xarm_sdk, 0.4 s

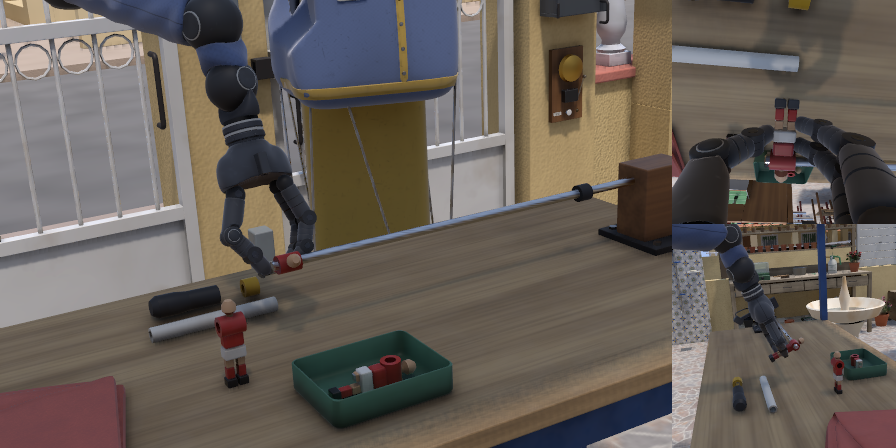R 962 -294 908, 34 15 -93, -37 93 2, 23, tips 0 -23 176, 15 22 177, -15 22 178. Camera 2247 -328 1378, -95 9 -31, 12 99 -7
arm.set_servo_cartesian([962.3, -293.9, 908.0, 179.0, 21.9, -158.9])
arm.set_gripper_position(129)
arm.move_thumb(0.0, -23.2, 175.7)
arm.move_index(15.2, 22.3, 177.3)
arm.move_middle(-15.2, 22.4, 177.6)

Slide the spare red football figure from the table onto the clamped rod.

arm.set_servo_cartesian([957.9, -282.9, 908.2, 178.9, 21.9, -158.9])
arm.set_gripper_position(47)
arm.move_thumb(0.0, -5.4, 168.7)
arm.move_index(15.2, 8.6, 172.4)
arm.move_middle(-15.2, 7.6, 172.6)
